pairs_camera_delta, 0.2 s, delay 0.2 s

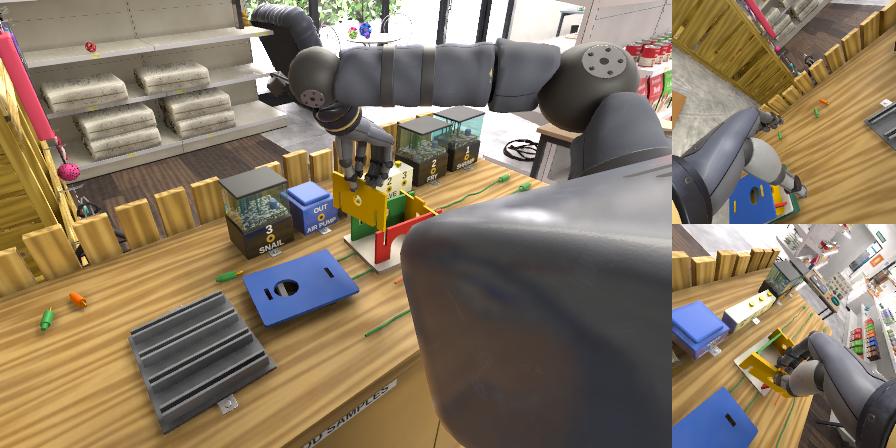R 38 -74 687, 2 83 55, 66 -43 62, 1, tips 16 37 125, 24 53 126, 4 53 125, -13 51 122, -28 50 109. L -444 62 381, 3 83 56, 57 44 -69, 96, tips 15 12 123, 21 -106 124, 4 -106 125, -13 -107 122, -28 -104 102. Camera 501, -3 -83 -56

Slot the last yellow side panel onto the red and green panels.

R: position x=+26 y=-10 z=+32 rotation rx=+0.6 ry=+8.6 rz=+5.5 grip=-1 thumb thumb_x=+0 thumb_y=+21 thumb_z=-8 index index_x=-4 index_y=-15 index_z=-7 middle middle_x=+0 middle_y=-2 middle_z=-1 ring ring_x=+1 ring_y=-5 ring_z=-3 little little_x=+0 little_y=+0 little_z=+0 | L: position x=+0 y=+0 z=+0
